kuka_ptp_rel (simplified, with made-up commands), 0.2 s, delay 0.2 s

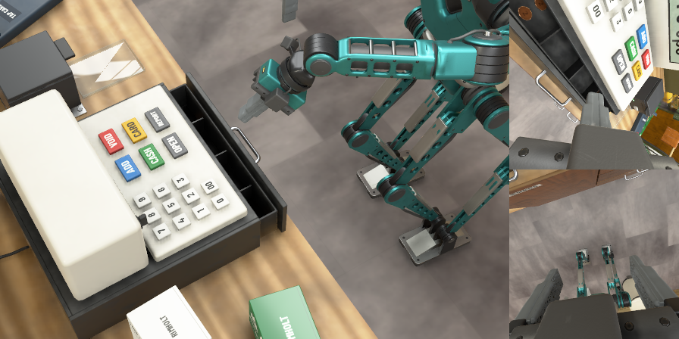R joints 131 9 -114 61 -48 98 -135, 498 -61 222, 0 0 -100, 0 -100 0, 94. L joints 126 25 -125 64 -60 50 -95, 677 163 196, 61 -23 -76, 59 -52 63, 0. Torso joints 120. Camera 1090 1063 1511, -24 -49 -84, -90 43 0

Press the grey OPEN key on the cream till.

R: PTP_REL {A1 0.06, A2 -0.01, A3 0.02, A4 -0.03, A5 0.03, A6 0.07, A7 0.00}
L: PTP_REL {A1 -5.21, A2 -6.03, A3 0.31, A4 -8.61, A5 -9.18, A6 -4.18, A7 15.89}
